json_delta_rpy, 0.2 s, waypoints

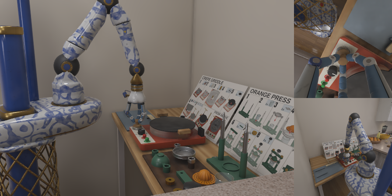R 346 -142 83, 0 0 -100, 93 -37 0, 19, tips 0 -17 146, 15 9 145, -15 9 146. Base. Camera -349 -1110 462, 60 77 -22, 79 -62 0

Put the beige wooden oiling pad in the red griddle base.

{"arm": {"position": {"x": 0.1, "y": -0.1, "z": -1.7}, "rotation": {"roll": 0.1, "pitch": -0.3, "yaw": 0.0}, "grip": 0.03, "thumb": {"thumb_x": 0.0, "thumb_y": 8.1, "thumb_z": -3.7}, "index": {"index_x": -10.8, "index_y": -6.0, "index_z": -5.6}, "middle": {"middle_x": 10.8, "middle_y": -5.9, "middle_z": -5.5}}, "base": {"forward": 0.3, "left": 0.2, "turn_left": 0.0}}
